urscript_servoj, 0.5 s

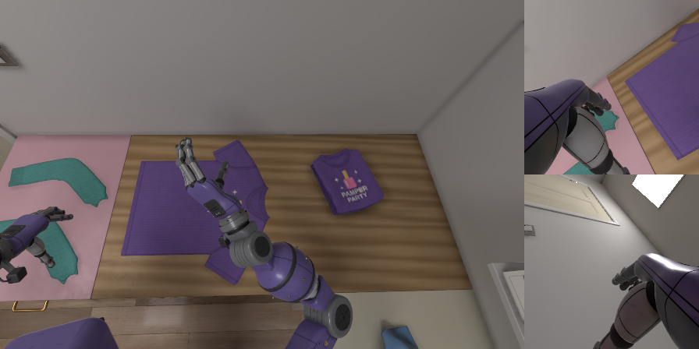R joints 101 43 -38 117 15 -30 6, 628 -98 411, 100 10 -1, -6 69 72, 96, tips 15 -12 123, 21 106 124, 4 106 125, -13 107 122. L joints 106 55 -23 116 69 -115 39, 493 282 240, 0 0 -100, -100 0 0, 96, tips 15 12 123, 21 -106 124, 4 -106 125, -13 -107 122. Torso joints 280. Base. Camera 333 -205 903, 46 -3 -89, -1 -100 3
servoj([1.7701, 0.7510, -0.6667, 2.0366, 0.2594, -0.5218, 0.1071]) # right
rq_move(0) # right
set_thumb([0.015, -0.012, 0.123]) # right
set_index([0.021, 0.106, 0.124]) # right
set_middle([0.004, 0.106, 0.125]) # right
set_ring([-0.013, 0.107, 0.122]) # right
servoj([1.8497, 0.9603, -0.4045, 2.0303, 1.2057, -2.0106, 0.6750]) # left
rq_move(0) # left
set_thumb([0.015, 0.012, 0.123]) # left
set_index([0.021, -0.106, 0.124]) # left
set_middle([0.004, -0.106, 0.125]) # left
set_ring([-0.013, -0.107, 0.122]) # left
set_torso([0.280])
set_base([0.000, 0.000, 0.0000])

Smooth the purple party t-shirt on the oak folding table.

servoj([1.7697, 0.7173, -0.6357, 1.9880, 0.5434, -1.1384, 0.3593]) # right
set_base([0.000, 0.000, -0.0002])
